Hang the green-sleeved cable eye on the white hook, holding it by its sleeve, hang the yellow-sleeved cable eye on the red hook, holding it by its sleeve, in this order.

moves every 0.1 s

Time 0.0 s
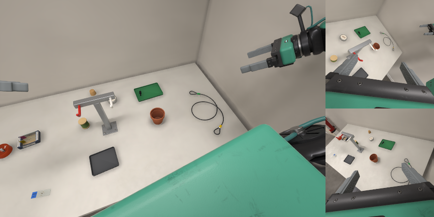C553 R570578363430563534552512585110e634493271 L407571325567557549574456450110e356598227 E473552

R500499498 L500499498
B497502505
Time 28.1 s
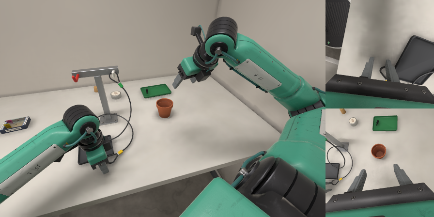C537 R518563376469581550585500552070e613568342 L449619327505600502450500586030e386587259 E458537

L504479507505497493500
L509482513507495490500
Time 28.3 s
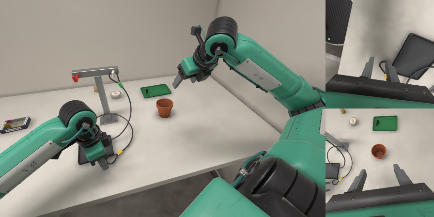C537 R518563376469581550585500552070e613567342 L450616328507600504448500586030e386587259 E458537

L513487517508495489500
L514491518507495489500
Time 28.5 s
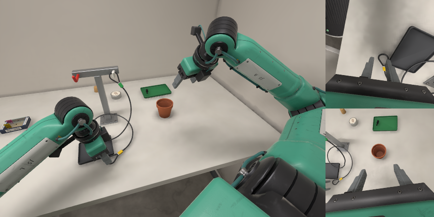C537 R518563376469581550585500552070e613567342 L453612332516598511445500583030e387588259 E458537

L512492516507496491500
L510494511505497493500
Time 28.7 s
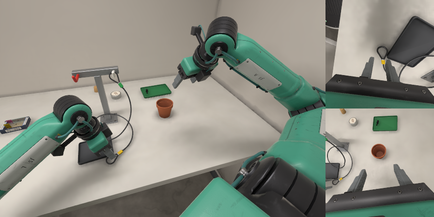C537 R518563376469581550585500552070e613567342 L455611336523596516442500581030e388590259 E458537

L508494508504497495500
L504496504503498497500
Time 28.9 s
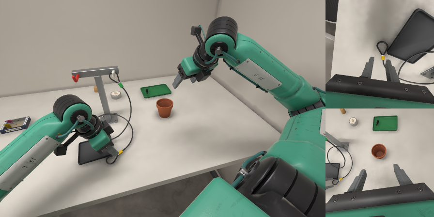C537 R518563376469581550585500552070e613567342 L457609338526595519440500580030e389591259 E458537

hold
hold
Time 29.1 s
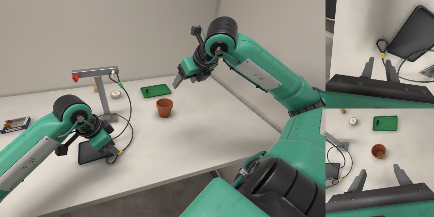C537 R518563376469581550585500552070e613567342 L457609338527594521440499580030e388591259 E458537

hold
L501505501500498500496
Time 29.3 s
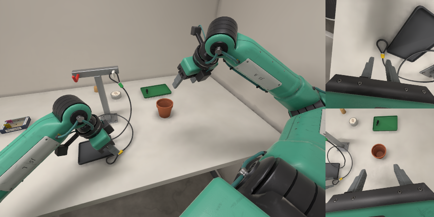C537 R518563376469581550585500552070e613567342 L457609338527594521440499580030e388591259 E458537

L502510504500495499500
L504515505500493499500e512520500
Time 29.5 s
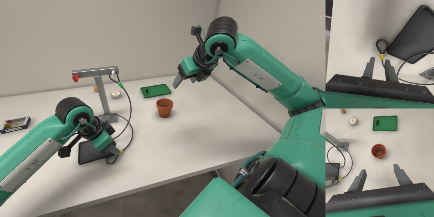C537 R518563376469581550585500552070e613567342 L458612340526594522436500577026e389592259 E458537

L504517506501492499500e522534499
L504517505501494499500e522533498
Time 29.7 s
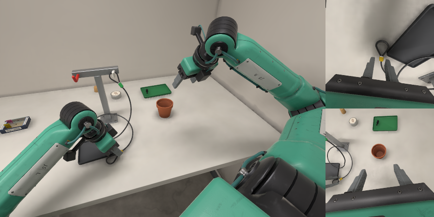C537 R518563376469581550585500552070e613567342 L459616341526594524432500573026e393599259 E458537

L504514504500496499500e516522498
L503511502500498500500
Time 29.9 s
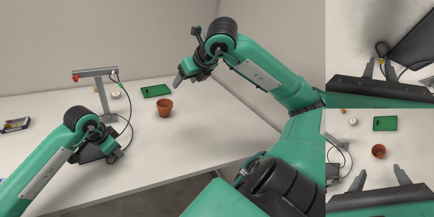C537 R518563376469581550585500552070e613568342 L460619342526593524430501572026e397604258 E458537

L503508501
L501504500
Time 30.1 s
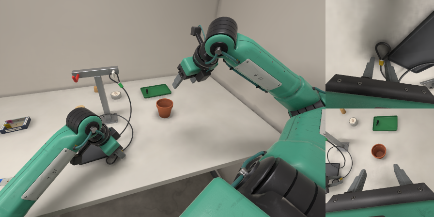C537 R518563376469581550585500552070e613568342 L460620342526594524430501572026e397605258 E458537

hold
hold
L500501499500500500474
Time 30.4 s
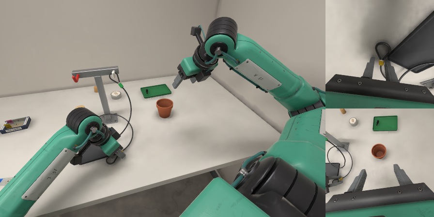C537 R518563376469581550585500552070e613568342 L460620343526594524430500572026e398605258 E458537

hold
hold
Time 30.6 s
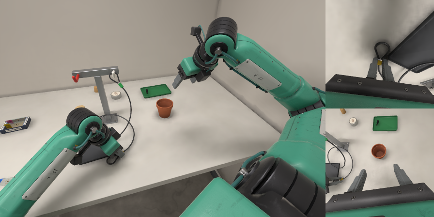C537 R518563376469581550585500552070e613568342 L460620342526594524430501572012e398605258 E458537

hold
hold
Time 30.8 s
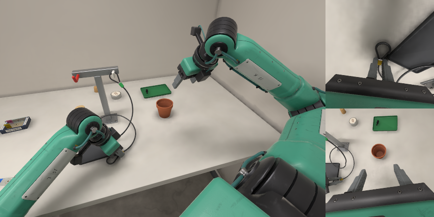C537 R518563376469581550585500552070e613568342 L460620342526594524430501572012e398605258 E458537

hold
hold
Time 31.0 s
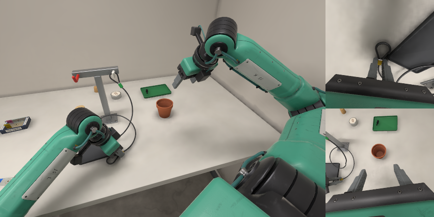C537 R518563376469581550585500552070e613568342 L460620342526594524430501572012e398605258 E458537

hold
hold
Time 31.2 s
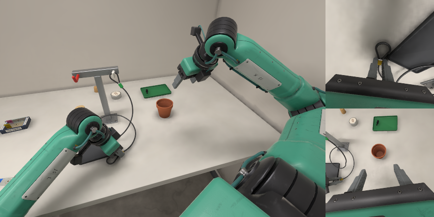C537 R518563376469581550585500552070e613568342 L460620342526594524430501572012e398605258 E458537

L499491500
L500482500e503495506
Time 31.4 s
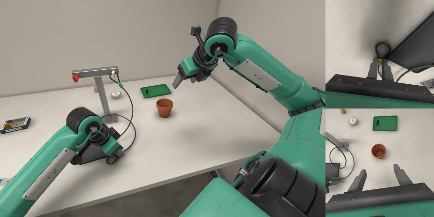C537 R518563376469581550585500552070e613568342 L460620343526594524430501572012e398605259 E458537

L501475498501504502500e503490509
L502474496502508505500e501485510
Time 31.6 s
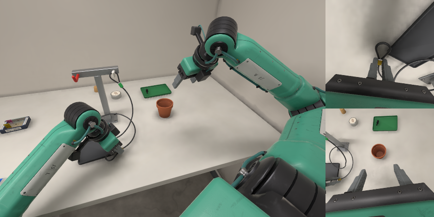C537 R518563376469581550585500552070e613567342 L460615342525594524432500573012e398603260 E458537

L503474495503513507500
L503476495503516508500
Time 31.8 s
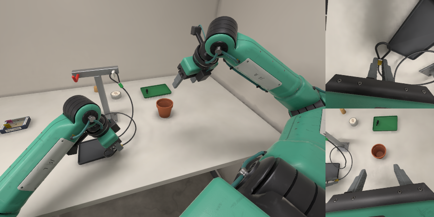C537 R518562376469581550585500552070e613567342 L461609342523594524438495579012e398599262 E458537

L502477495502517509500
L501477495503517510500
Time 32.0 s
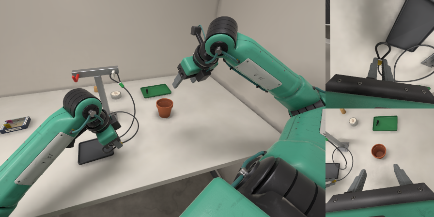C537 R518563376469581550585500552070e613567342 L461605341520595523449490585012e397594264 E458537

L500477495503517510500
L499478496503516509500
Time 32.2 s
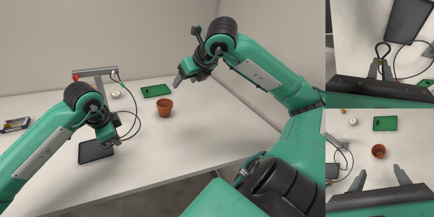C537 R518563376469581550585500552070e613567342 L461600340515596523461484591012e397589266 E458537

L497478497503517509500e492467506
L497478497503517509500e489462504
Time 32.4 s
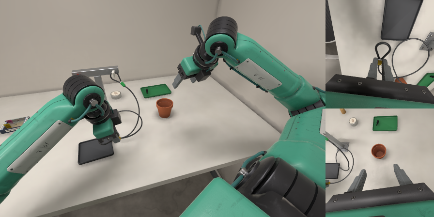C537 R518563376469581550585500552070e613567342 L461596340512596524473480594012e395583267 E458537

L495478497503517509500e487456502
L494479498503517509500e489462500
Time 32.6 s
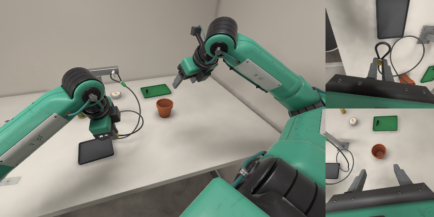C537 R518563376469581550585500552070e613567342 L460592339508597524487477596012e392574268 E458537

L493479499503517509500e493470500
L493479499503517509500e494469499
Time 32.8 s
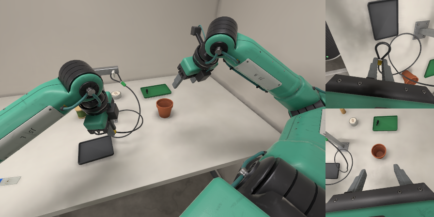C537 R518562376469581550585500552070e613567342 L459587340505597526500474597012e391567268 E458537

L491480500503516510500e494465498
L489480501503516510500e494471497
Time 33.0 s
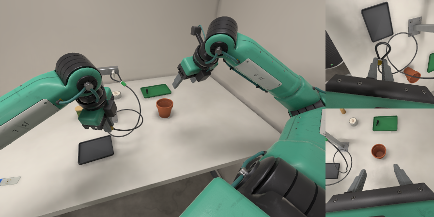C537 R518563376469581550585500552070e613568342 L457584340501596527514473595012e389560267 E458537

L489482501503517509500e496480497
L488482502503517509500
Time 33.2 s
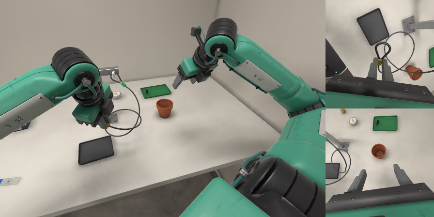C537 R518563376469581550585500552070e613568342 L454581340498596529527472592012e388556266 E458537

L486482503503517509500
L485483504503517509500
